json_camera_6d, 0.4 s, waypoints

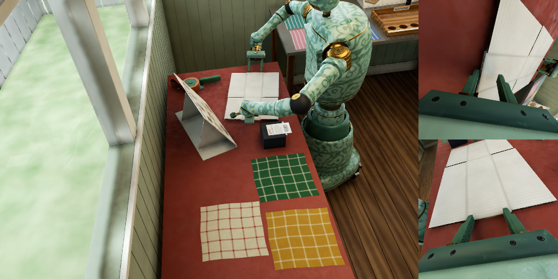R 288 -434 2317, -7 98 -17, -98 -4 18, 64. L 224 -125 1993, 17 12 98, 3 -99 11, 40. Base. Camera 1353, -11 -71 -70
{"right": {"position": [0.288, -0.434, 2.317], "rotation": [-0.169, -0.177, -0.969, -0.983, -0.039, 0.179], "gripper": 0.064}, "left": {"position": [0.224, -0.125, 1.993], "rotation": [-0.985, -0.014, 0.174, 0.034, -0.993, 0.114], "gripper": 0.040}, "base": [0.000, 0.000, 0.000]}

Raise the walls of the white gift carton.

{"right": {"position": [0.288, -0.434, 2.318], "rotation": [-0.170, -0.177, -0.969, -0.983, -0.039, 0.179], "gripper": 0.064}, "left": {"position": [0.225, -0.128, 1.997], "rotation": [-0.985, -0.015, 0.174, 0.035, -0.993, 0.114], "gripper": 0.040}, "base": [0.000, 0.000, 0.000]}
